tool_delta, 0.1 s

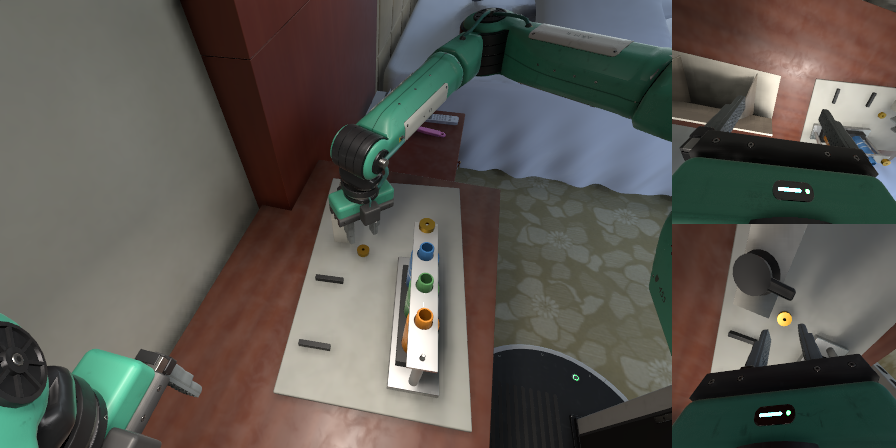R 14 547 419, 0 100 0, 91 0 41, 41. L -191 353 25, 0 100 0, 26 0 97, 110. Camera 1414, -6 78 63, 100 7 0

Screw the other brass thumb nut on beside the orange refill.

R500500519500500499500 L500500500500500500500
